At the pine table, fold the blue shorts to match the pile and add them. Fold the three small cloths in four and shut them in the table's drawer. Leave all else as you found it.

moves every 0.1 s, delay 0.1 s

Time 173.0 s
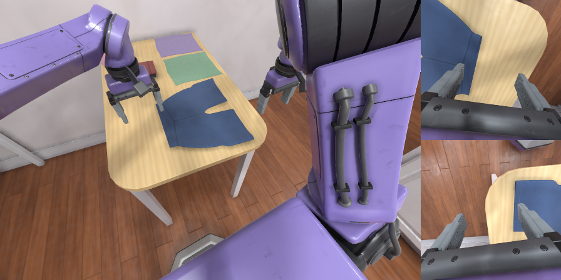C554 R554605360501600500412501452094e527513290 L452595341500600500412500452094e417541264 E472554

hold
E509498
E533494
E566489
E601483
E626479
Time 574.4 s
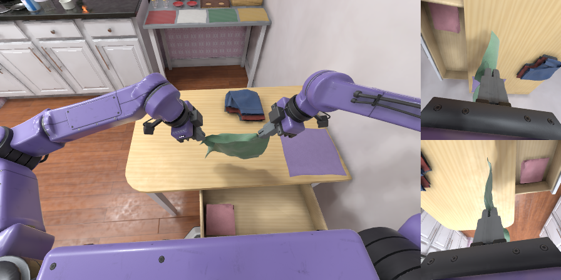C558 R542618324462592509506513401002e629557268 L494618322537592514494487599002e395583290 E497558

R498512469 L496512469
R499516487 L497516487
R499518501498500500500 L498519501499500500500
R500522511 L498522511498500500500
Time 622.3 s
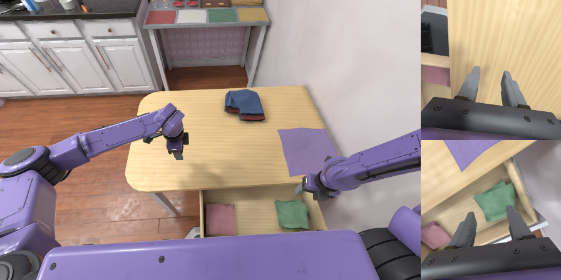C558 R592671296500600500595500470056e608534282 L471658331500600500494500600040e398598288 E497558

R499491541500525501500
R500492542500525501500
R500494541500525501500
R501495541500525500500
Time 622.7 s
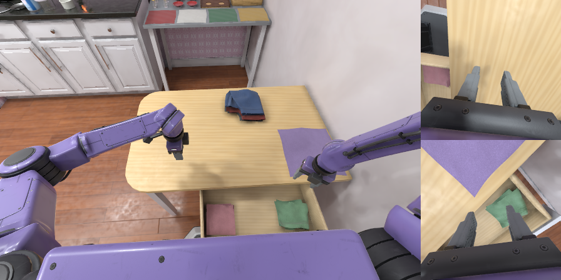C558 R592668309500600500584500445056e605533284 L471658331500600500494500600040e399598288 E497558

R500496540500525500500
R500497540500525500500
R500499539500525500500
R501502539500525500500
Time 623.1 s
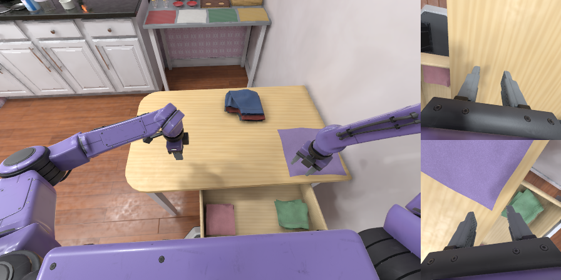C558 R592666322500600500566500425056e606536286 L471658331500600500494500600040e399598288 E497558

R501505541501525500500
R501508542501525500500
R501510542501525500500
R501512539500525500500
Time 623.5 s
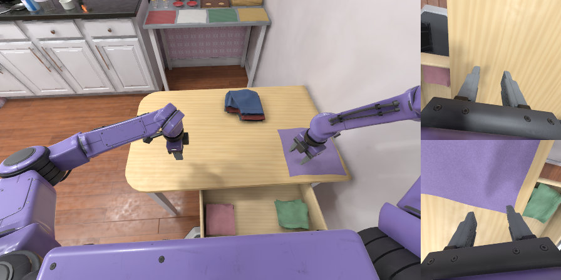C558 R592667334500600500542500409056e603541292 L471658331500600500494500600040e398598288 E497558

R500514532500525500500
R500516524500524500500
R500519514501518500500
R500521507501511500500
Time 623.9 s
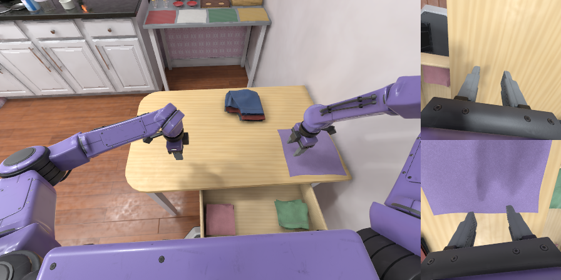C558 R592672345500600500516500401056e600548298 L471658331500600500494500600040e399598288 E497558

R500520502
R501518501
R500516500
R500515500
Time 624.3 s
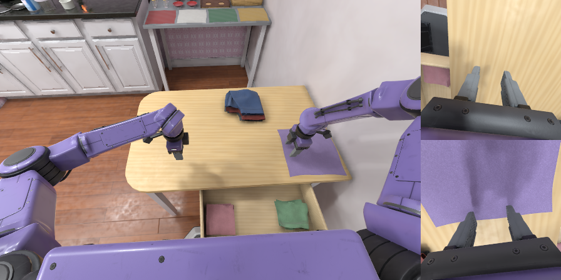C558 R592678347500600500506500400056e598553301 L471658331500600500494500600040e399598288 E497558

R500512500
R500509500
hold
hold
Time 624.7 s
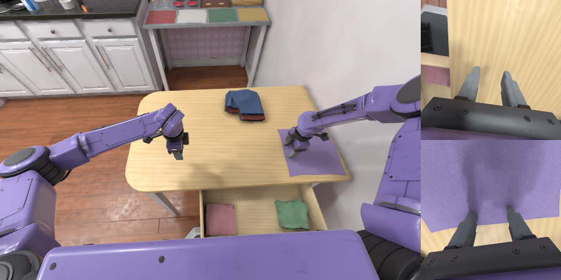C558 R593682347500600500506500400056e598556303 L471658331500600500494500600040e399598288 E497558

R500501499
hold
hold
R492501499
R483501499
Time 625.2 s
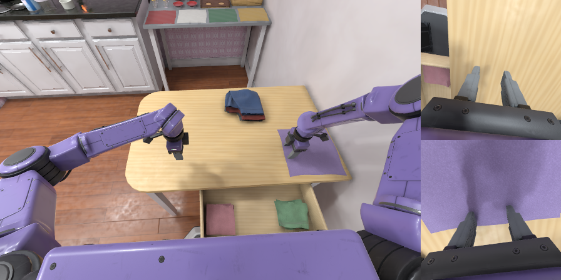C558 R593683348500600501506501400056e598557303 L471658331500600500494500600040e399598288 E497558

R469501498
R459501498
R452501498
R449501497
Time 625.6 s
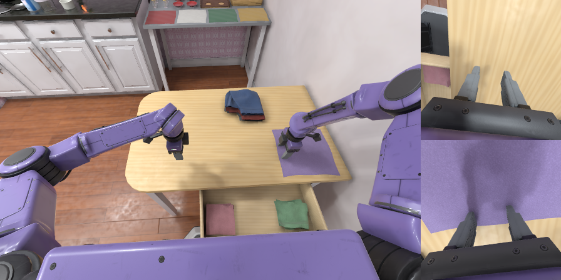C558 R583683347500600501507501400056e593555305 L471658331500600500494500600040e399598289 E497558

R448501497
R447501497
R447501497
R448501497
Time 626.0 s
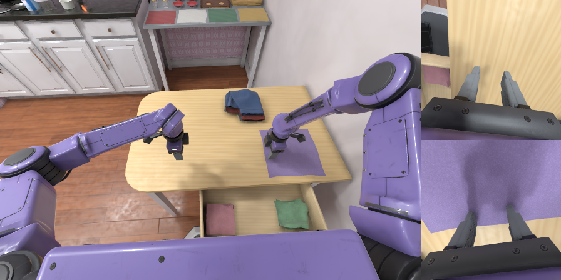C558 R567683346500600500507500400056e581553309 L471658331500600500494500600040e399598289 E497558

R448501497
R448501497
R448501497
R447500497
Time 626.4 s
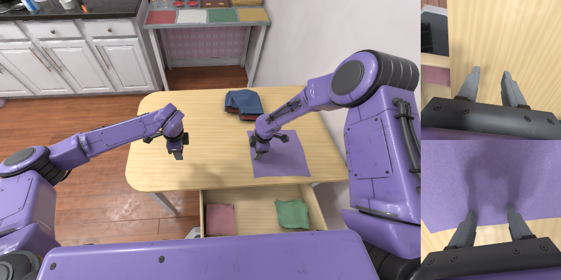C558 R551683345500600500506500400056e569553311 L471658331500600500494500600040e399598289 E497558

R447500497
R448500497
R448500497
R449500498
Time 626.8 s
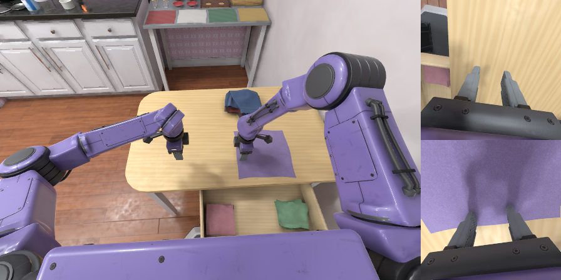C558 R535683344500600500506500400056e558553311 L471658331500600500494500600040e399598288 E497558

R448500497
R450500498
R456500498
R465500498
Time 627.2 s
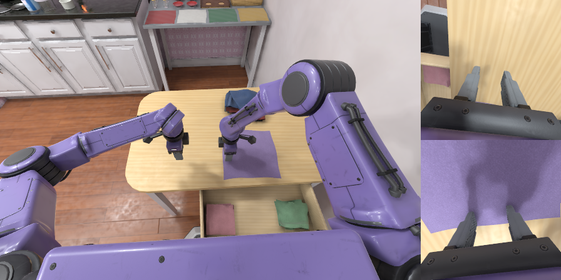C558 R519683343500600500506500400056e547555310 L471658331500600500494500600040e399598288 E497558

R478500499
hold
hold
hold
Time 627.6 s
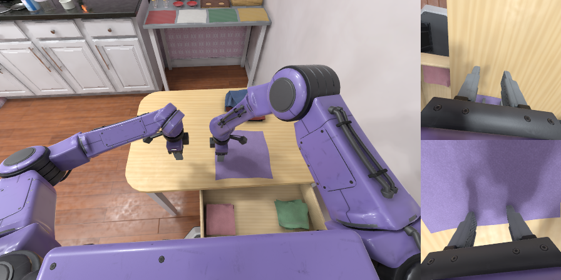C558 R512683342500600500506500400056e542557309 L471658331500600500494500600040e399598288 E497558

hold
R501496500500500500497 L501500500500500500503
R502492500500500500505 L502500501500500500506
R504486500 L505501503
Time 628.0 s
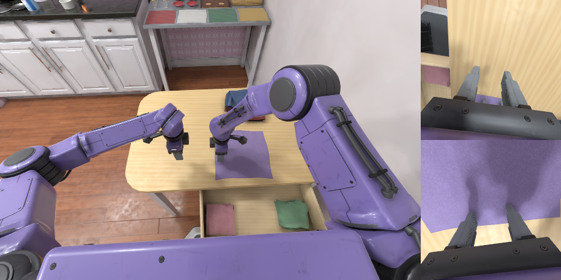C558 R512682342500600500506500400051e542557309 L471658331500600500494500600047e399598288 E497558

R508483500 L509502505
R518481501 L514505507
R529482501 L520507509
R544484502 L525510512
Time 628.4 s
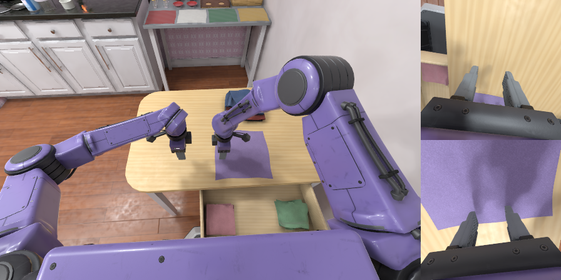C558 R515677343500600500506500400051e544552308 L474659333500600500494500600046e401599290 E497558

R556485502500500500497 L531513514
R566487502 L535515515
R570488502 L538516515
R569490502 L540515513
